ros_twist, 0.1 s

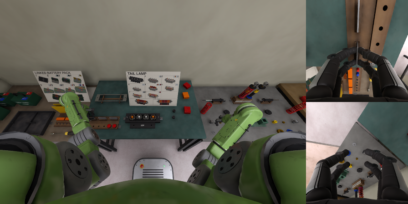R 355 -474 127, 11 -11 -99, 78 63 1, 37, tips 18 -27 147, 18 27 147, -18 27 147, -18 -27 147. L 455 497 46, 0 0 -100, -100 -1 0, 0, tips 19 8 147, 18 -7 147, -18 -8 147, -18 8 147. Base. Head 0 57. Camera 103 0 816, 54 0 -84, 0 -100 0

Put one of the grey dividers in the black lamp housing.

right_twist: {linear: {x: 0.000, y: 0.000, z: 0.000}, angular: {x: 0.00, y: 0.00, z: 0.00}}
right_gripper: {position: 0.037}
right_thumb: {thumb_x: 0.000, thumb_y: 0.000, thumb_z: 0.000}
right_index: {index_x: 0.000, index_y: 0.000, index_z: 0.000}
right_middle: {middle_x: 0.000, middle_y: 0.000, middle_z: 0.000}
right_ring: {ring_x: 0.000, ring_y: 0.000, ring_z: 0.000}
left_twist: {linear: {x: 0.000, y: 0.000, z: 0.000}, angular: {x: 0.00, y: 0.00, z: 0.00}}
left_gripper: {position: 0.000}
left_thumb: {thumb_x: 0.000, thumb_y: -0.027, thumb_z: -0.016}
left_index: {index_x: 0.000, index_y: 0.018, index_z: -0.018}
left_middle: {middle_x: 0.000, middle_y: 0.025, middle_z: -0.017}
left_ring: {ring_x: 0.000, ring_y: -0.033, ring_z: -0.016}
cmd_vel: {linear: {x: 0.000, y: 0.000}, angular: {z: 0.00}}
head: {pan: 0.00, tilt: 0.00}
